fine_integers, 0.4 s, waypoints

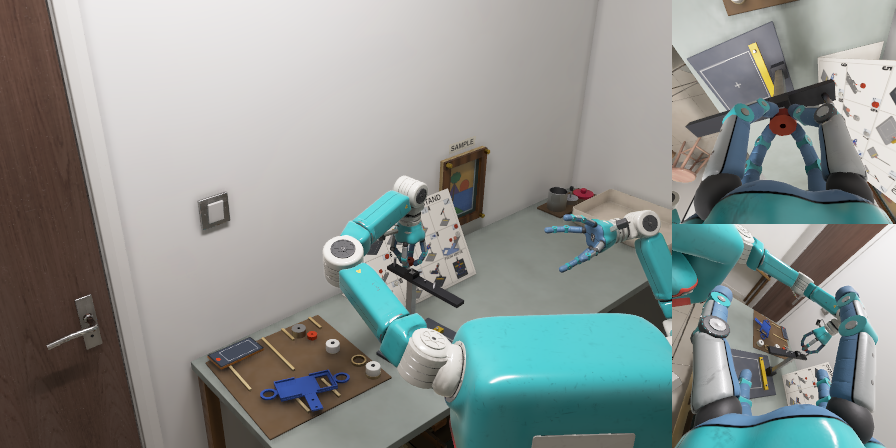R 391 -106 404, -28 96 -7, 96 28 1, 126, tips 0 -73 123, 72 0 123, 0 72 123, -72 0 123. L 547 256 276, 7 -1 -100, 35 94 2, 21, tips 0 15 123, 17 0 123, 0 -20 123, -18 0 123. Base. Camera -1064 450 1253, 88 0 -47, -1 -100 -3
39129,-10595,40441,-10334,-13934,-9749,12610,0,-7255,12322,7236,0,12329,0,7236,12329,-7236,0,12328,54657,25637,27602,5520,30233,106,2125,0,1508,12266,1717,0,12263,0,-1957,12289,-1756,0,12261,0,0,0

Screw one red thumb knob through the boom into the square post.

39104,-10578,40456,-10327,-13945,-9754,12610,0,-7253,12323,7235,0,12329,0,7235,12329,-7235,0,12329,54943,24782,27105,4595,30751,-25,679,0,-998,10549,-1814,0,9683,100,1643,9689,1644,0,9661,5,-2,4
